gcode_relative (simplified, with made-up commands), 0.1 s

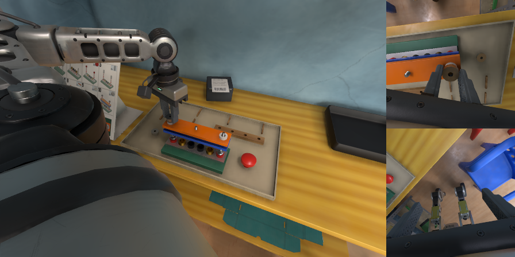R 393 -91 332, 0 0 -100, 0 -100 0, 110. L 283 440 151, 0 0 -100, -18 98 0, 29. Base. Head 53 45. Camera 89 65 507, 43 57 -70, 80 -60 0

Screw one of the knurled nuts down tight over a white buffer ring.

T2 G91 G1 X0.0 Y0.0 Z0.0 A0.0 B0.0 C11.9 S43.8
